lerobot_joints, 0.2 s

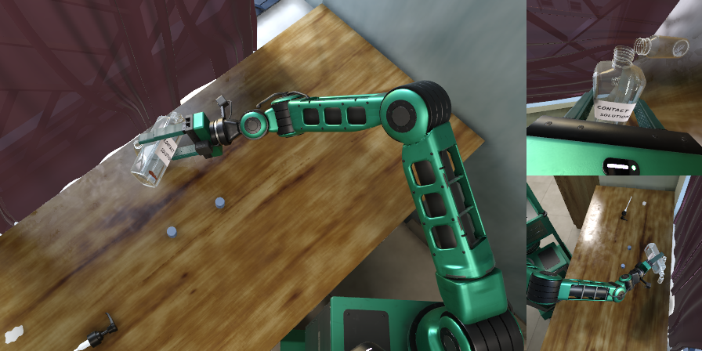R joints -20 60 33 90 -35 0 -140, 689 658 83, -14 94 -31, -10 -33 -94, 76. Camera 144 405 1218, 40 -2 -92, 4 -100 4
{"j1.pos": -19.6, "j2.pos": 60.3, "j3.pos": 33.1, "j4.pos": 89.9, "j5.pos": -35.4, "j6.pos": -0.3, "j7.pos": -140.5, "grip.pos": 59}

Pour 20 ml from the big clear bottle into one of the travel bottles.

{"j1.pos": -19.2, "j2.pos": 60.6, "j3.pos": 33.7, "j4.pos": 89.6, "j5.pos": -36.0, "j6.pos": 0.1, "j7.pos": -139.5, "grip.pos": 55}
